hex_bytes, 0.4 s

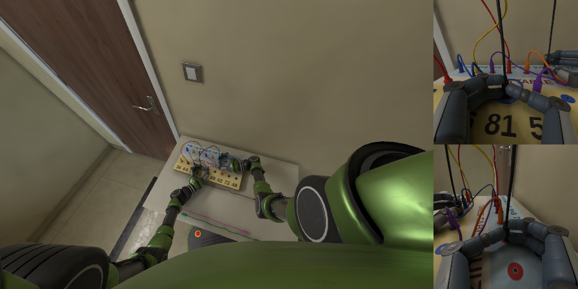R 11 861 443, -84 14 52, 51 -13 85, 2, tips 0 -9 126, 12 11 130, -12 10 130. L -98 859 390, 21 3 98, 97 13 -21, 2, tips 0 9 126, 12 -11 131, -12 -10 131. Base. Camera 914, 0 84 54, 100 0 0

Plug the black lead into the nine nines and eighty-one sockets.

87A8297EC800800800E318006F989F8008E185F8008EC86988D7EC803800800800E2880090089B800712868800712864800800800
